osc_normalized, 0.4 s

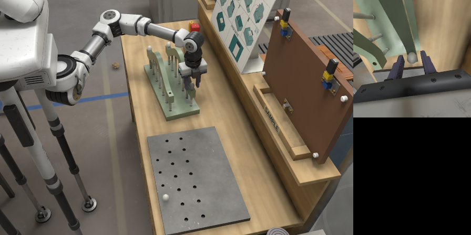R 743 79 150, 1 2 -100, 99 11 1, 40. Camera 448 -966 1079, 15 68 -72, 98 -21 0

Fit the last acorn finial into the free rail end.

[-0.002, -0.012, 0.149, 0.000, 0.000, 0.000, 0.26]
